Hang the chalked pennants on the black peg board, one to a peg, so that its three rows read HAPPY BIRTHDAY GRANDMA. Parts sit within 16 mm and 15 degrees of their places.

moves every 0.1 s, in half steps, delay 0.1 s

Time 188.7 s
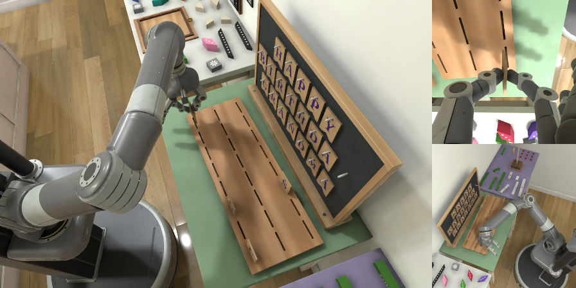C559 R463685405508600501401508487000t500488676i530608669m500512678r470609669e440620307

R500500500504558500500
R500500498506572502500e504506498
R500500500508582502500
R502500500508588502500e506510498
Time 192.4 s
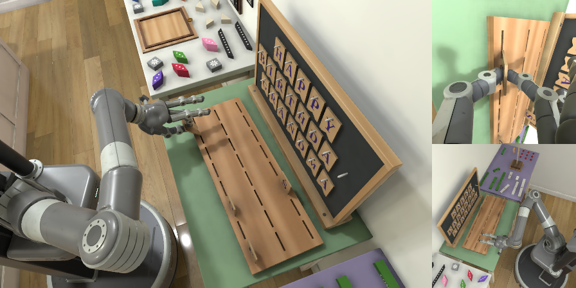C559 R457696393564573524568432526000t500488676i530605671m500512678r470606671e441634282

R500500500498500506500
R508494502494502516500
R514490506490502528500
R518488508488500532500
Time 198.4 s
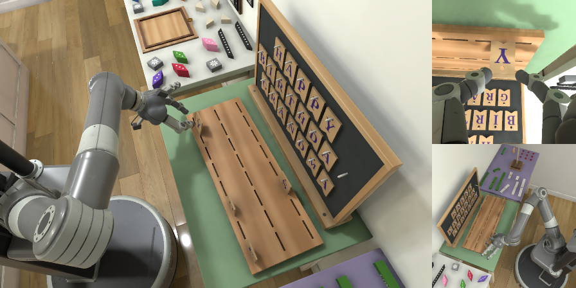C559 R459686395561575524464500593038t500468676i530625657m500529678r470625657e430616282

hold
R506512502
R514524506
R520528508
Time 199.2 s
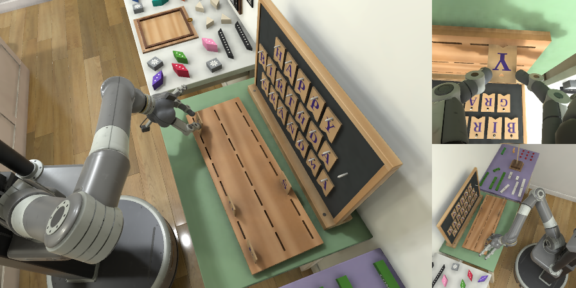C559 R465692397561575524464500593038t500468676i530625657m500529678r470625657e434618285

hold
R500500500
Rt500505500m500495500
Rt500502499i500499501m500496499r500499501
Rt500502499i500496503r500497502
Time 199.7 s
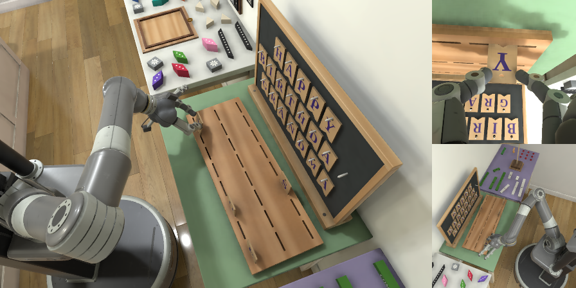C559 R465693397561575524464500593034t500470676i530625657m500527678r470625657e434618285

Rt500502499i500495505m500497499r500497503
Rt500502500i500495504r500497503
Ri500496503r500496504
Rr500498501
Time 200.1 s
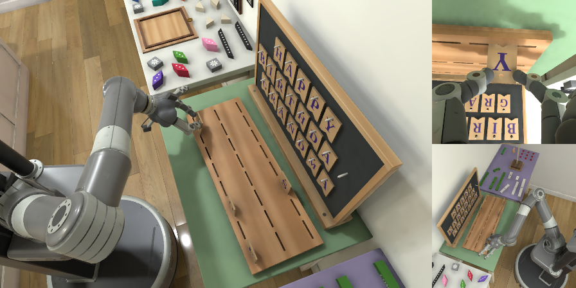C559 R465693397561575524464500593030t500471675i530619661m500525678r470622660e434618285

hold
Ri500499501r500500499
Rr500498502
hold
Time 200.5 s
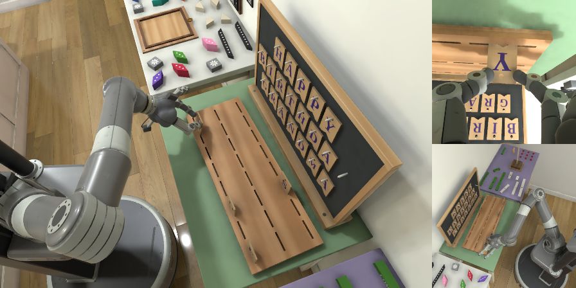C559 R465693397561575524464500593030t500472676i530617663m500525678r470619661e434618285

R498500500
hold
R498498498r500500499
R498498498r500501499
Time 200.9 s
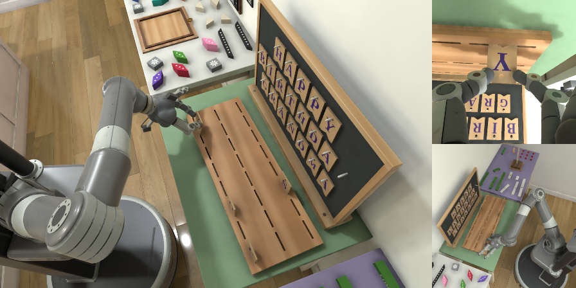C559 R465693397561575524464500593030t500472676i530617664m500525678r470617663e433618285

R496492498r500500499
R496484498e498498496
R500470500r500499501e496494494
R508454502502502498500e490488496
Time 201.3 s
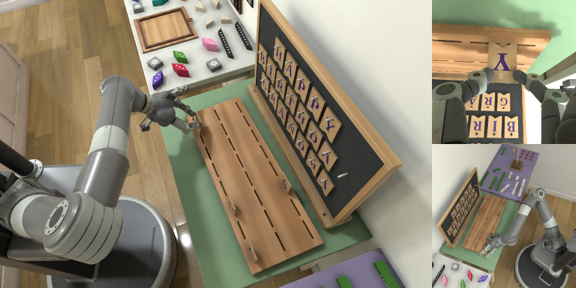C559 R464691396561575524464500593030t500472676i530617664m500525678r470617663e433618284

R514434506502502496500e482480496
R522420502502500496500e478478492
R540430478502500494500e476488468
R558448450502502492500e474504444
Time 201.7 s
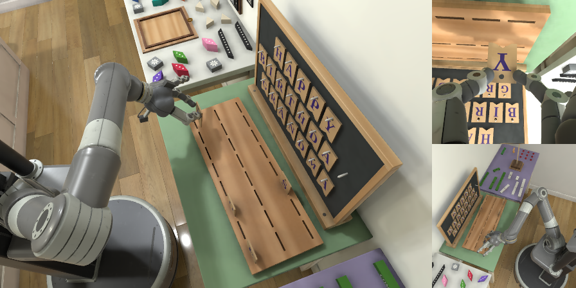C559 R468675397563573525465499594030t500472676i530617664m500525678r470617664e428614280

R568466430502502492500e474520430
R570478424502502492500
R572484420502502494500
R570486420502502494500
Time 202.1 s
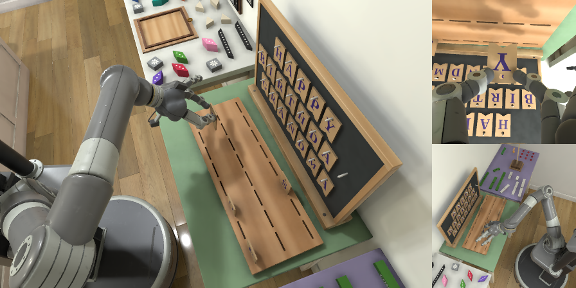C559 R481668384567570525466500594030t500472676i530617664m500525678r470617664e424617268

R570486420502502492500e476536438
R570484420502502492500
R572484420502502494500
R570484420502502492500
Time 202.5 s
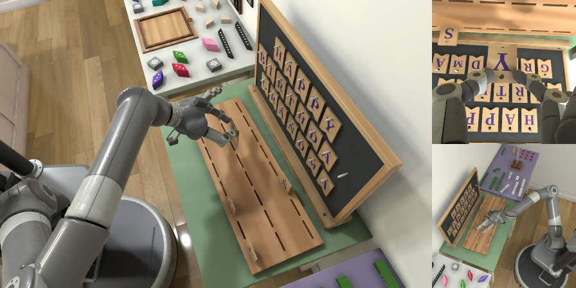C559 R499664364571566525466500594030t500472676i530617664m500525678r470617664e417626252

R570486422502500492500e480536460
R570484420502502494500e484538464
R570484420502502494500e486534470
R570484422502502492500e488532474
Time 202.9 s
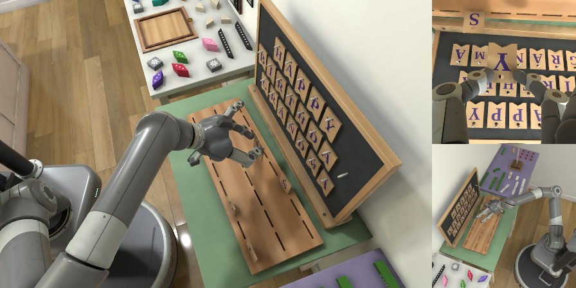C559 R515661346574562526467500594030t500472676i530617664m500525678r470617664e413634244

R570484422502502492500e490530478
R570484422502502492500e494530482
R570484420502502492500e498530486
R570486422502502494500e502526490
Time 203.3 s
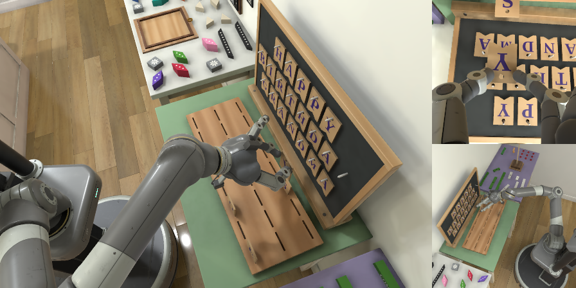C559 R531657329577558526468500595030t500472676i530617664m500525678r470617664e412640240

R570486438502502494500e512520500
R566484458e520514510
R554488484500500496500
R538490502
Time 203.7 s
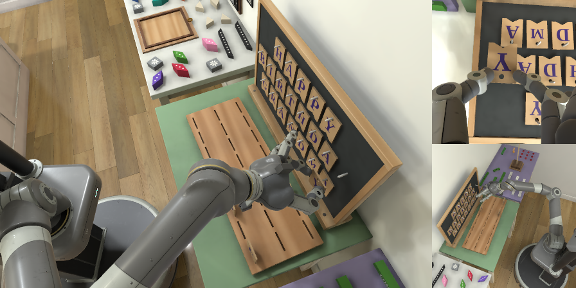C559 R546654317579555526468500595030t500472676i530617664m500525678r470616664e416643242

R518494508
hold
hold
hold
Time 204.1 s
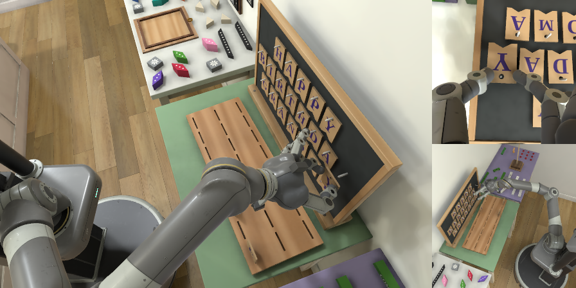C559 R549653318580555527468500595030t500472676i530617664m500525678r470616664e418643244

R500500500
R506500502
R514500504
R518500506
R518498506
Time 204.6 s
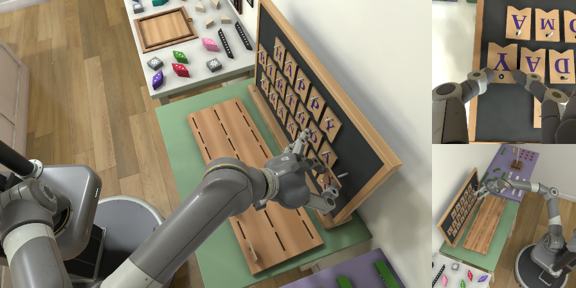C559 R551653318580554526468500595030t500472676i530617664m500525678r470616664e419643245

R518498508
R520500508
R516500506i500501499m500499500r500501499
R508500502t500499500i500504497m500501500r500504497
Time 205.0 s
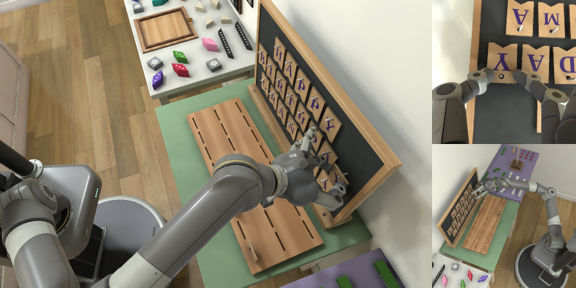C559 R555653320580555526468500595030t500472676i530617664m500525678r470616664e422642248

Rt500497500i500507494m500504500r500507494
Rt500496500i500507494m500505500r500507494
hold
hold
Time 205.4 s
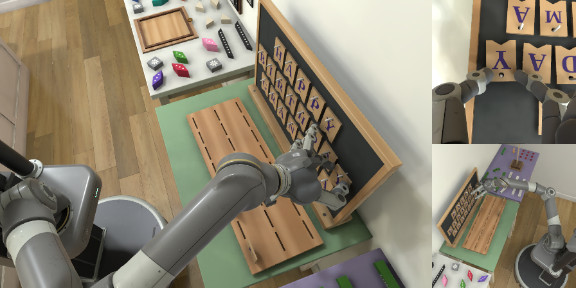C559 R556653320580554526468500595036t500469676i530623658m500529678r470623658e422642248

R502500500
R508500502
R510500504e512506508
R508498504
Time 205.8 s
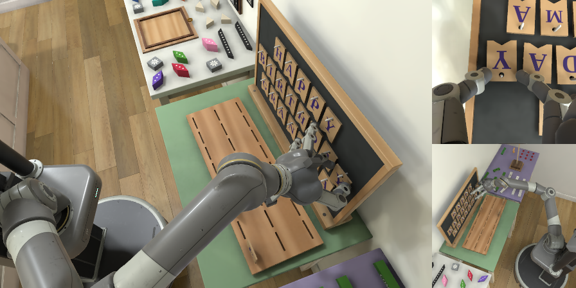C559 R557653320580554526468500595039t500468676i530624657m500530678r470624657e424643249

R498500500
R482500494
R462498488
R444498486
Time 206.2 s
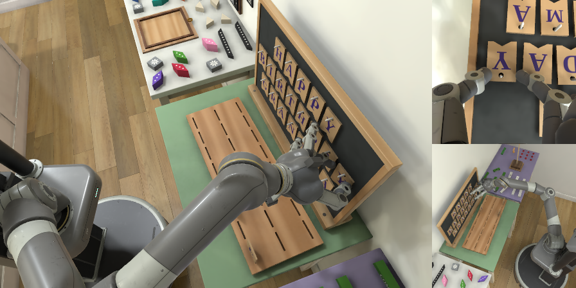C559 R556653320580554526468500595039t500468676i530624657m500530678r470624657e423643248

R430496492e454498462
R416494506e450494464
R408492518e448486468
R406490524e450482474
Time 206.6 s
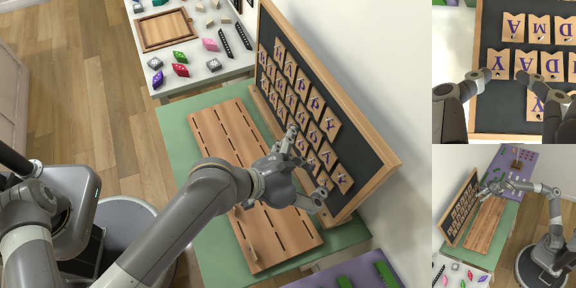C559 R539652319580554526469500595039t500468676i530624657m500530678r470624657e410641238

R406490524e452482478
R408490524e452482480
R412490524e456482484
R424490522e464486488
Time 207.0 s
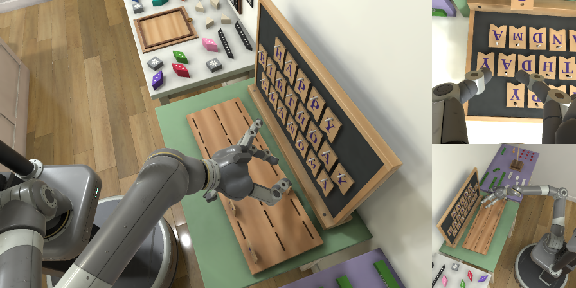C559 R518650324580554526469500595039t500468676i530624657m500530678r470624657e399637234

R440492516e472488492
R456496512e480492494
R474498508
hold
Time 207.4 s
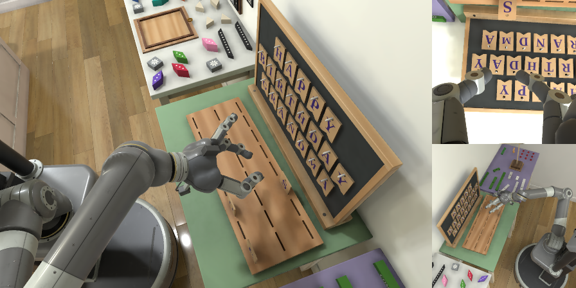C559 R506649327580554526469500595039t500468676i530624657m500530678r470624657e394636232

hold
R500500500
hold
hold
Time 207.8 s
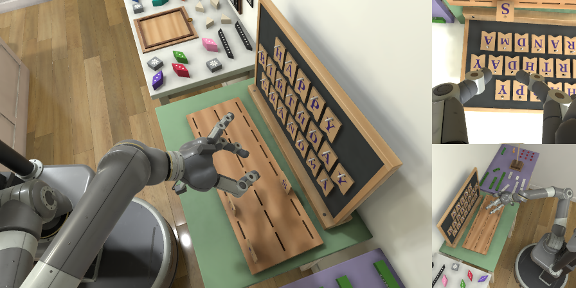C559 R505649328580554526468500595039t500468676i530624657m500530678r470624657e394636232

hold
hold
hold
hold
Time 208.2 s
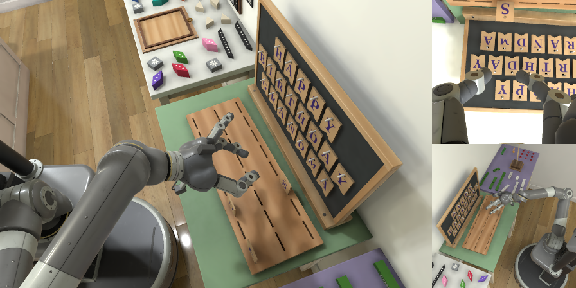C559 R505649328580554526468500595039t500468676i530624657m500530678r470624657e394636232

hold
hold
hold
hold
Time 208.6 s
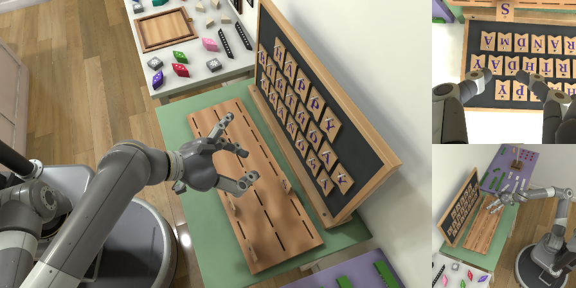C559 R505649328580554526468500595039t500468676i530624657m500530678r470624657e394636232

done
